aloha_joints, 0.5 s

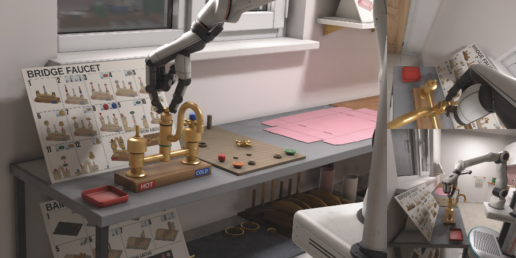R joints -26 9 101 19 51 -69, 541 349 193, -1 1 -100, 45 89 0, 0, tips 16 51 177, 27 81 178, 9 63 100, -14 58 89, -31 58 79. Torso joints 407. Base. Camera -927 921 559, 88 -39 -26, -39 -92 4
[-0.456, 0.158, 1.769, 0.339, 0.885, -1.202, 0.00, 0.016, 0.051, 0.177, 0.027, 0.081, 0.178, 0.009, 0.063, 0.100, -0.014, 0.058, 0.089, -0.031, 0.058, 0.079, 0.407, 0.000, 0.000, 0.000]

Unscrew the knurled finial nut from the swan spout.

[-0.456, 0.160, 1.770, 0.339, 0.885, -1.204, 0.00, 0.007, 0.055, 0.177, 0.036, 0.077, 0.178, 0.009, 0.063, 0.099, -0.014, 0.058, 0.088, -0.030, 0.058, 0.079, 0.407, 0.000, 0.000, 0.000]
